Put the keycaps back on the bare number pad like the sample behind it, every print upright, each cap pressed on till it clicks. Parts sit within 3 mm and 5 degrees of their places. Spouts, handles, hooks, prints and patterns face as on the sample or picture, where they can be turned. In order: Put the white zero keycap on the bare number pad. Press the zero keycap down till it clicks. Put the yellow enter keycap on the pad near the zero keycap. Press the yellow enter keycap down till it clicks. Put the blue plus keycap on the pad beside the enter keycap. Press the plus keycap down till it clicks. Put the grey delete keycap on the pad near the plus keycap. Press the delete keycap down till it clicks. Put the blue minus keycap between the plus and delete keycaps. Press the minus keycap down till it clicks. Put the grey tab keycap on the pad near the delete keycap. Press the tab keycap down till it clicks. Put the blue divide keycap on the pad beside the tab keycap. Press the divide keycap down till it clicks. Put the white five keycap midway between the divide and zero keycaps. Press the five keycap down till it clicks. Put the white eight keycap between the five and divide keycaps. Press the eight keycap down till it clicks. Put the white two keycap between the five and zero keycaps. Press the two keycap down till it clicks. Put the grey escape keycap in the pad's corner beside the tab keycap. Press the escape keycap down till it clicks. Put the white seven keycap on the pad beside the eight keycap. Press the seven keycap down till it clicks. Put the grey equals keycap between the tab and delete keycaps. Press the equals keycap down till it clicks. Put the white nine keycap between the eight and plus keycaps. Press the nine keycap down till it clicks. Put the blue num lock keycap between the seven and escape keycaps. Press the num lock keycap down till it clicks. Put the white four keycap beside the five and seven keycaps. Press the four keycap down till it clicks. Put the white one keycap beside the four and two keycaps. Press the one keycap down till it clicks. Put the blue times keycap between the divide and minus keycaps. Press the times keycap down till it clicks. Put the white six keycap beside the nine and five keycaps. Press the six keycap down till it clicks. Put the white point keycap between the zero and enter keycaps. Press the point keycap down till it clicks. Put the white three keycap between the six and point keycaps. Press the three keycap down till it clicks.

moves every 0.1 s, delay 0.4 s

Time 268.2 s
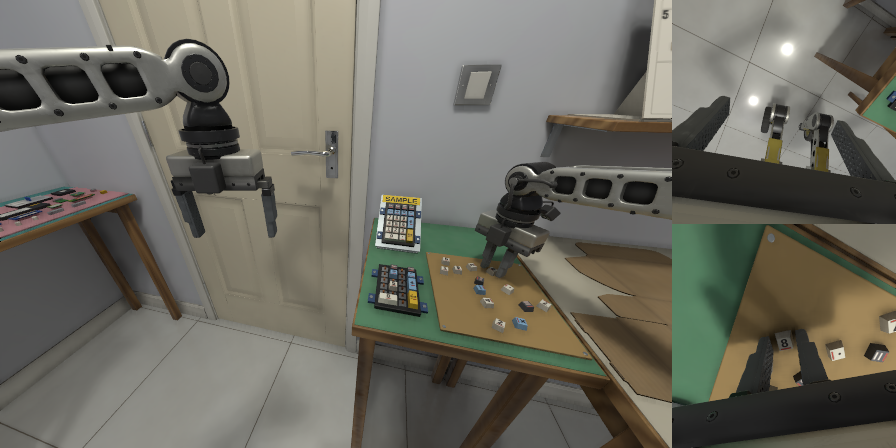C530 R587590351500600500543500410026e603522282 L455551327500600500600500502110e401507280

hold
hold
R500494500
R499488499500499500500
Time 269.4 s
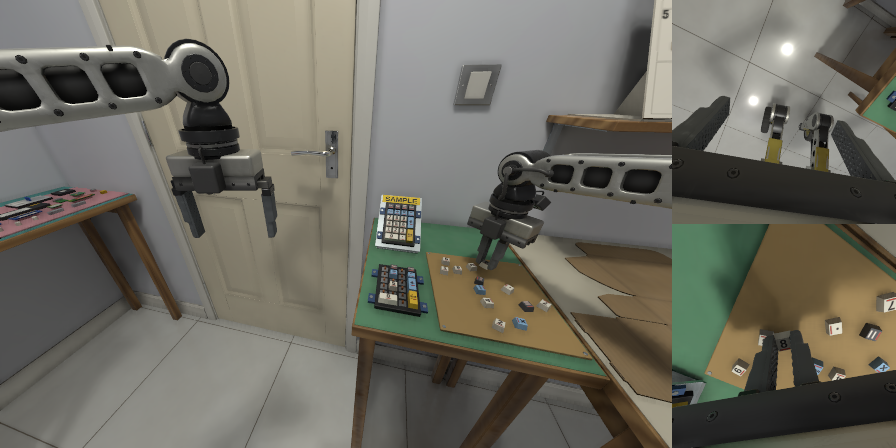C530 R578583350500600500555500416015e602519282 L455551327500600500600500502110e401507280

R450501492500478500500e478495513
R451502493500479501500
R455503494500481501500
R462505494500484500500
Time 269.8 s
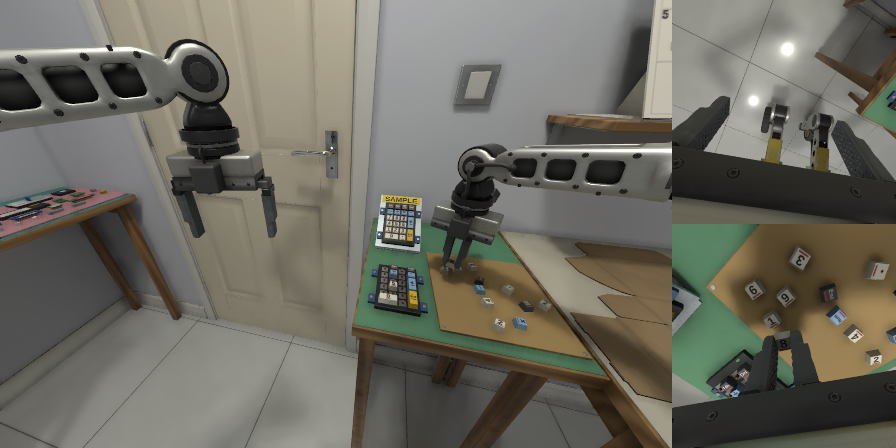C530 R556581346500600500579500438015e595516286 L455551327500600500600500502110e401507280

R474505496500489500500
R485505498500493500500
R494503499
hold
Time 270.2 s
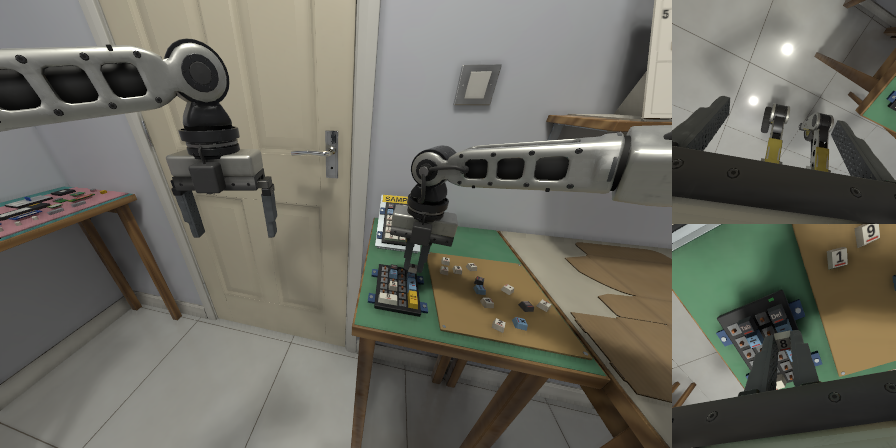C530 R535582343500600500594500466015e585515292 L455551327500600500600500502110e401507280

hold
hold
hold
R500504500
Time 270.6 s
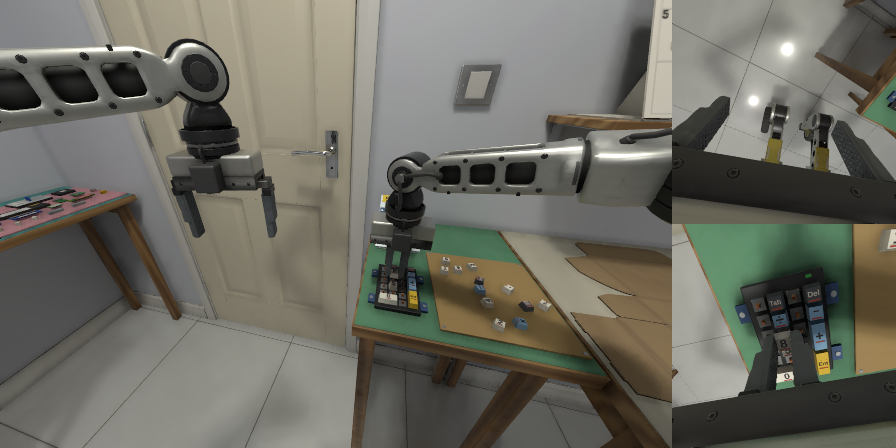C530 R527584341500600500598500478015e580516295 L455551327500600500600500502110e401507280

R500508500
R500508500
R500506500
R500504500
R500502500500500500510
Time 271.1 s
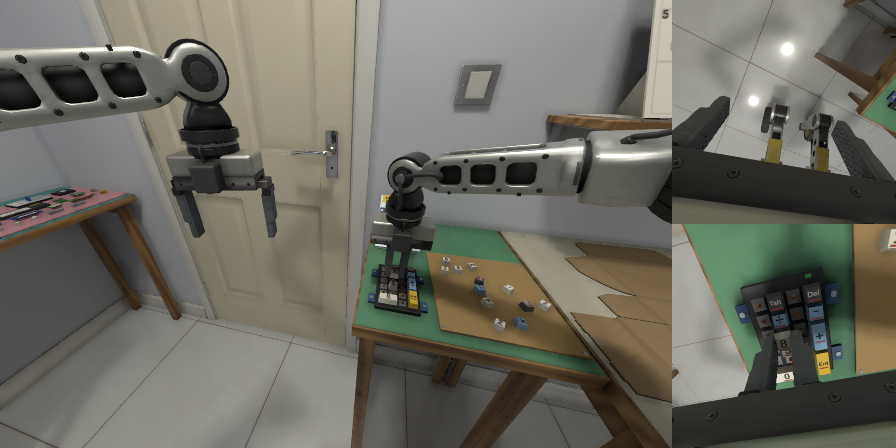C530 R527584341500600500598500478015e581516295 L455551327500600500600500502110e401507280

R500501500500500500507
hold
hold
R500499500
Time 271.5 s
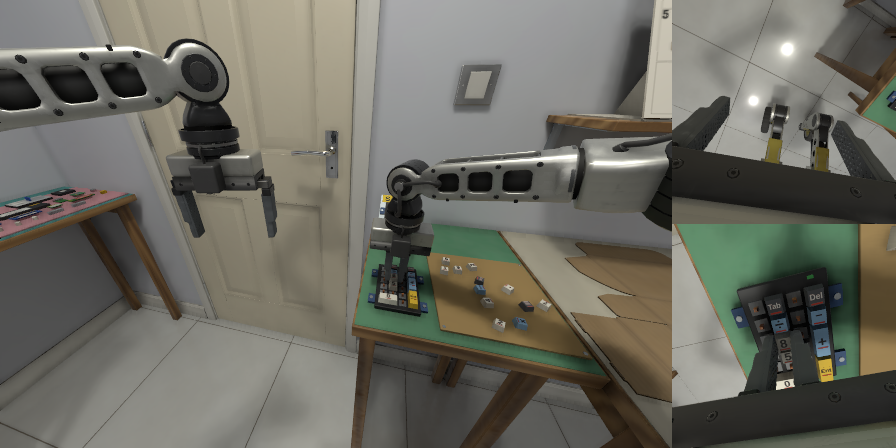C530 R527587341500600500598500478015e581517295 L455551327500600500600500502110e401507280

R500494500
R500490500
R500492500
hold
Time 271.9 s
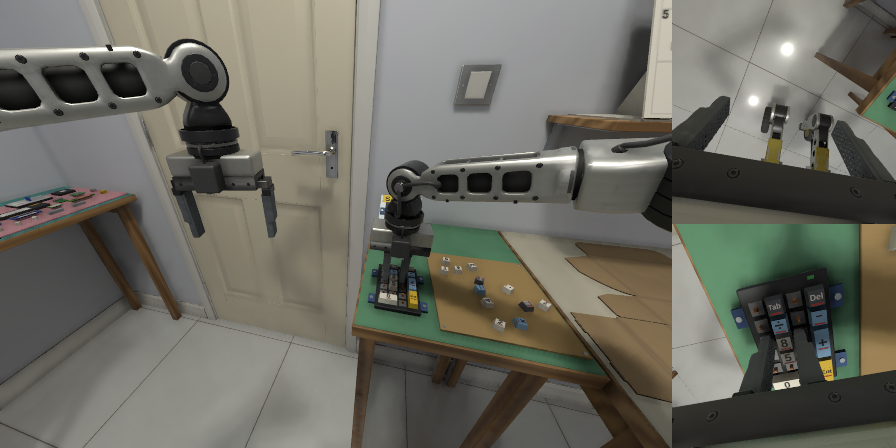C530 R527587341500600500598500478022e581517295 L455551327500600500600500502110e401507280

hold
hold
R500500500500500500478
hold
